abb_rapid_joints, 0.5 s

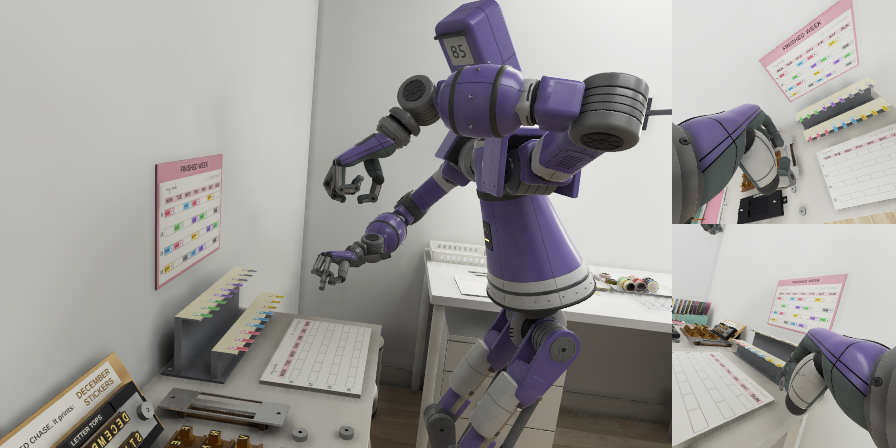R joints 46 51 -69 112 -50 -19 117, 451 -37 89, 37 58 -72, 75 27 60, 0, tips 21 45 81, 17 48 125, 6 43 74, -10 40 66. L joints 17 110 16 125 88 -60 46, 430 309 368, 0 0 -100, -100 0 0, 9, tips 17 -30 106, 18 -65 108, 6 -43 74, -10 -40 66. Torso joints 477. Base. Camera 520 1203 519, -7 -98 -21, -100 6 8
T_ROB_R: MoveAbsJ [45.7,50.6,-68.6,111.9,-50.0,-19.3,117.1], vmax, fine, tool0;
T_ROB_R: g_MoveTo 0.0;
T_ROB_R: Set_thumb [21.0,44.5,80.5];
T_ROB_R: Set_index [17.2,47.9,124.5];
T_ROB_R: Set_middle [5.9,43.4,74.3];
T_ROB_R: Set_ring [-10.0,40.4,66.5];
T_ROB_L: MoveAbsJ [17.2,110.3,16.0,125.3,88.3,-60.2,45.6], vmax, fine, tool0;
T_ROB_L: g_MoveTo 9.3;
T_ROB_L: Set_thumb [17.2,-29.6,106.2];
T_ROB_L: Set_index [17.8,-64.6,108.0];
T_ROB_L: Set_middle [6.4,-43.2,74.1];
T_ROB_L: Set_ring [-10.1,-40.0,66.2];
Set_torso [476.7];
Set_base [0.0,0.0,0.0];

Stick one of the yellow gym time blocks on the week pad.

T_ROB_R: MoveAbsJ [42.5,51.5,-68.5,111.6,-47.4,-24.6,126.0], vmax, fine, tool0;
T_ROB_R: Set_thumb [20.9,44.4,80.4];
T_ROB_R: Set_index [17.7,47.7,124.3];
T_ROB_R: Set_middle [5.9,43.4,74.2];
T_ROB_R: Set_ring [-10.0,40.4,66.4];
T_ROB_L: MoveAbsJ [17.3,110.3,16.0,125.3,88.3,-60.3,45.6], vmax, fine, tool0;
T_ROB_L: g_MoveTo 9.5;
T_ROB_L: Set_thumb [17.3,-28.8,106.2];
T_ROB_L: Set_index [17.7,-64.6,107.3];
T_ROB_L: Set_middle [6.4,-43.2,74.2];
T_ROB_L: Set_ring [-10.1,-40.0,65.6];
Set_base [-0.1,0.0,0.0];
